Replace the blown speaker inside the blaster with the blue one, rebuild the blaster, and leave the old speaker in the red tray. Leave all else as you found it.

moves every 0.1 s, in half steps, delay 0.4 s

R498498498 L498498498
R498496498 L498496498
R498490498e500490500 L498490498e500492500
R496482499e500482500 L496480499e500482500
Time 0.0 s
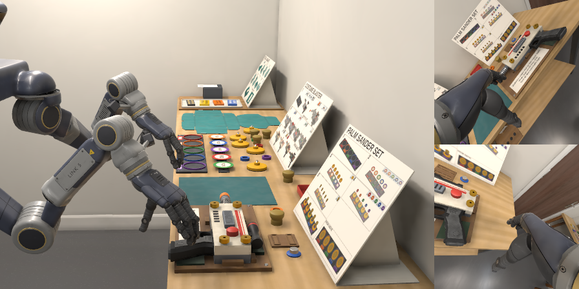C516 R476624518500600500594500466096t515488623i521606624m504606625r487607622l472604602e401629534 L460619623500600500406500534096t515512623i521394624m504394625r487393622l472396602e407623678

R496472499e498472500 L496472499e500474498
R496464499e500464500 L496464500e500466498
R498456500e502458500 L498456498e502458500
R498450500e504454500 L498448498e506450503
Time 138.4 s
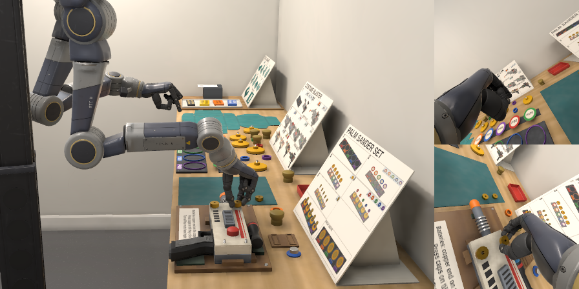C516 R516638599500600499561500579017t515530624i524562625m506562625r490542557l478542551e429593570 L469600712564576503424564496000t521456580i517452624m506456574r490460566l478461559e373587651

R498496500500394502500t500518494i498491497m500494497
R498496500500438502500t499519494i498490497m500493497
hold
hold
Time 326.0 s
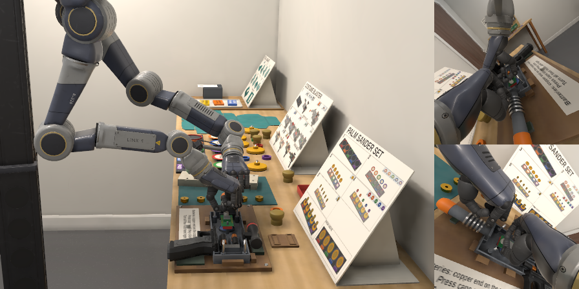C516 R509645593508600500600492505000t517540607i519552608m507543574r490541566l479539559e403589574 L511643609502592462496539592000t521456580i517450625m506456574r490460566l478461559e446574669

R500506498m500500497l500500497
R500510498i500497499m500500497r500500497
R500510498l500501498
R500512498t501509496i501492495r500501498
R500516498t502516491i503486490m500500498r500501498l500501498
R500518498t503519489i504483488m500500497r500501497l500500498
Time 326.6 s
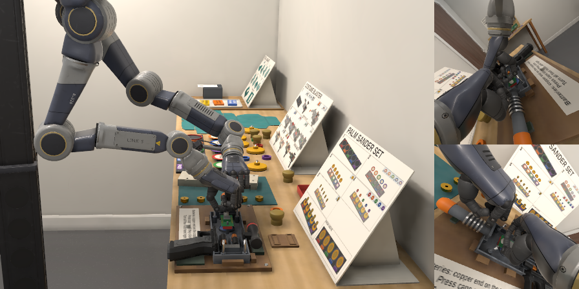C516 R509645593508600500600492505000t518540606i520551607m507543571r490540563l479540557e403589574 L511643609502592462496539592000t521456580i517450625m506456574r490460566l478461559e446574669

Rm500500497l500501498
Rm500500497r500501497l500501498
R498510498m500500497l500501498
R498504498r499501498
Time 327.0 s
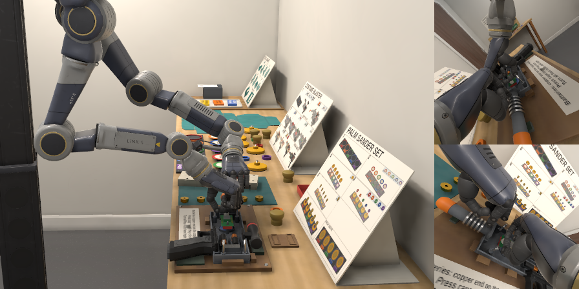C516 R509646593509600501600491504000t517540605i520550606m507544568r490541560l479541554e403589574 L511643609502592462496538592000t521456580i517449625m506456574r490460566l478461559e446574669

R500498498m500501498r499501498l500500499
R500494498i504484488l500500499
R500494498t502512492i502490492m500500502r500500501l501499501 Li499493501
Rt501501498i500502498m500500504r501497504l501498505
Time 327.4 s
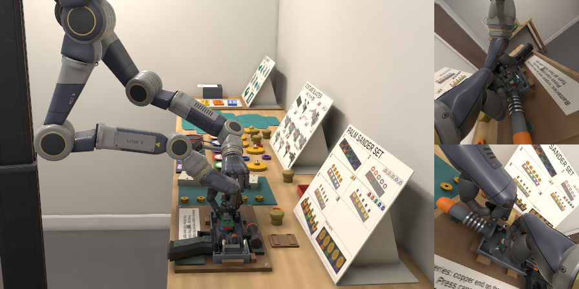C516 R509646593508600500600492504000t517541605i519550607m507544564r490542557l478542552e403589574 L511643609502592462496538592000t521456580i517449625m506456574r490460566l478461559e446574669

Rt501493500i499510500m500500507r500498508l500499505
Rt500492501i498511501m500500506r500499507l500499504
Rt500492502m500500503r500500505
Rt500496501m499500502l500500502
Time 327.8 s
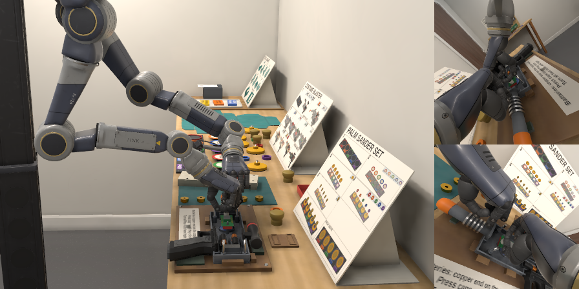C516 R509645593508600500600492505000t517541606i520551607m507544565r490542558l479541553e403589574 L511643609502592462496539592000t521456580i517449625m506456574r490460566l478461559e446575669

Rm499500502r500500502
Rl500500502
R500508498m500500502
R500516498m500500502 Li498494501
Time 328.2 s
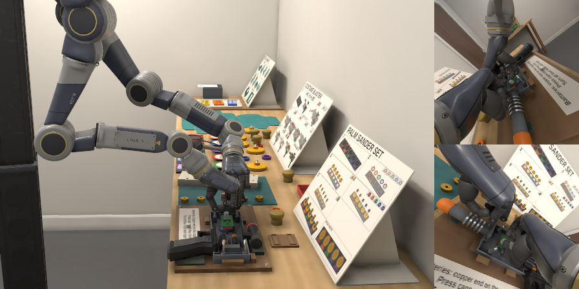C516 R509645593508600500600492505005t517533607i518561608m506544571r490540565l478540557e403589574 L511643609502592462496539592000t521456580i517449625m506456574r490460566l478461559e446574669

R500518498l501499501
R500516498
R500510498
hold
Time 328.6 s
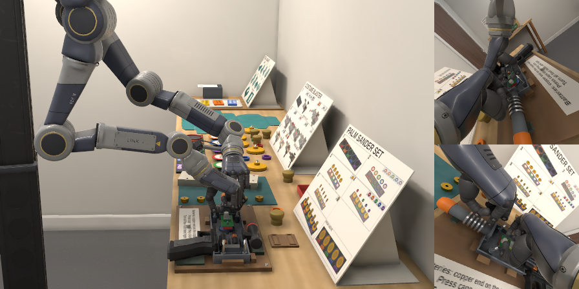C516 R509646593508600500600492505006t518532607i518562608m506544573r490540566l478540559e403589574 L511643609502592462496539592000t521456580i517449625m506456574r490460566l478461559e446574669

Ri501496500
Ri501495500
hold
Ri500495500
Rt500504499i500497499
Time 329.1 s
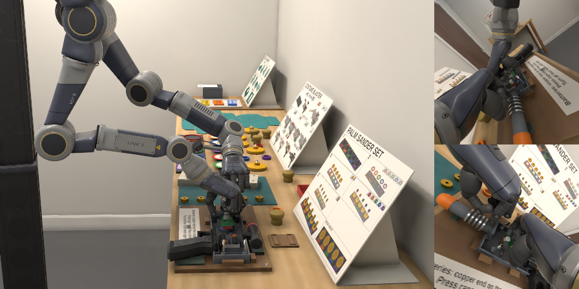C516 R509648593508600500600492504005t518532606i518561608m506544574r490540566l479539560e404589574 L511643608502592462496539592000t521456580i517450625m506456574r490460566l478461559e446574669

Rt501511495i502491495m500500498r500500497l500501498
Rt502518491i503486490m500500497l501500497
Rt502519490i503484489m500500497r500500497
Rt502519489i503483488m500500497r500500497l501500497
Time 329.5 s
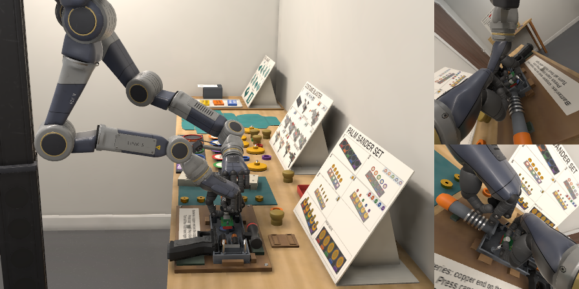C516 R509648593508600500600492504003t518532606i518557608m506544574r490540566l479539560e404589574 L511643608502592462496539592000t521456580i517450625m506456574r490460566l478461559e446574669

R500500498m500500497r500500497
R502498498m500500497l500500498
R502496498i504482488m500500497r500500497l500500498
hold
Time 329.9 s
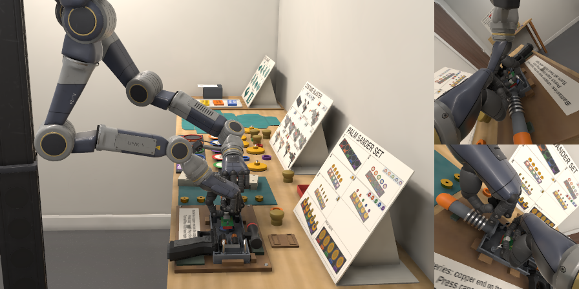C516 R509648593508600500600492504001t518534606i519557608m506544571r490540563l479539557e403589574 L511643608502592462496539592000t521456580i517450625m506456574r490460566l478461559e446574669

Rm500500497r500501497l500501498
hold
Rm500500497r500501498l500501498
Li498493501
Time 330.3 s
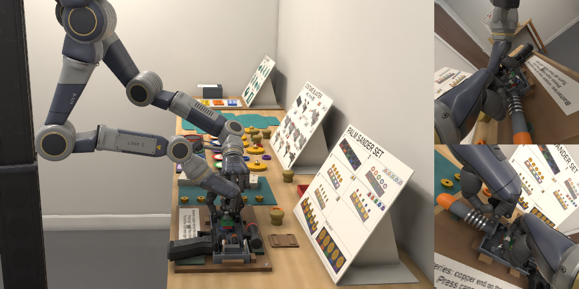C516 R509648593508600500600492505001t518535606i518557608m506544567r490540560l479539554e404589574 L511643608502592461496539592000t521456580i517450625m506456574r490460566l478461559e446574669

hold
Rm500501499r499501499l500501499
Rt501515492i503486491
Rt500505498i501495498r500501500
R500498498t500499500i500501500m500499501r501499501l500499501
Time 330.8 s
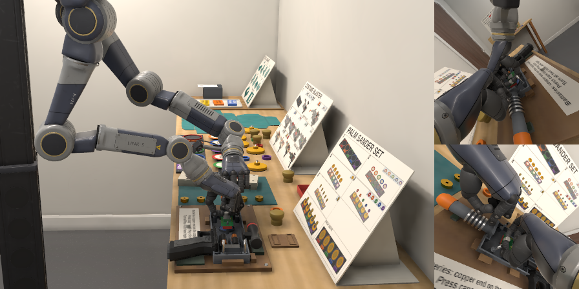C516 R509648593508600500600492505001t518534606i518556608m506544563r490542557l478541551e403589574 L511643608502592462496539592000t521456580i517450625m506456574r490460566l478461559e446574669

Rt500498500i500502500
Rt500497499i499504499
Rt500496500i499504499
Rt500496500
Rt500499500i500504500m500500501r500500501l501500501
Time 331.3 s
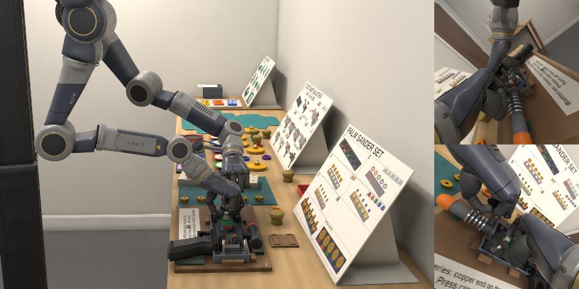C516 R509648593508600500600492505004t518532607i518558609m506544564r491541557l478540552e403589574 L511643608502592462496539592000t521456580i517449625m506456574r490460566l478461559e446574669

R500500500t500501499i500502500m500500505r499500504l501498502
R500492500m500500506r499499504l501499505
R498484498m500500506r500498503
R496476498m500500506r500500505l500500503
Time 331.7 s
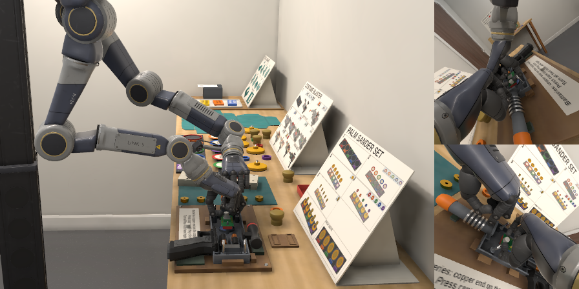C516 R509648593508600500600492504010t518529607i518563608m506544564r491541558l478540552e403589574 L511643608502592462496539592000t521456580i517449625m506456574r490460566l478461559e446574669

R490470498l500500502
R462468494t499501501l500500502 Li499493501
R432470490
R412486490r500500501l500500502
